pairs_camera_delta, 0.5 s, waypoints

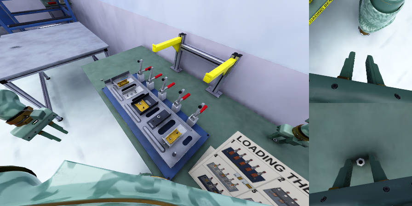R 673 200 568, 11 50 86, 79 48 -38, 36. L -398 137 438, 34 67 66, -34 74 -58, 24. Base. Head 10 52. Camera 589, 0 -62 -79

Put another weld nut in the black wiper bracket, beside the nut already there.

R: position x=-1 y=-2 z=-3 grip=-36 | base forward=+0 left=+0 turn_left=+0.0
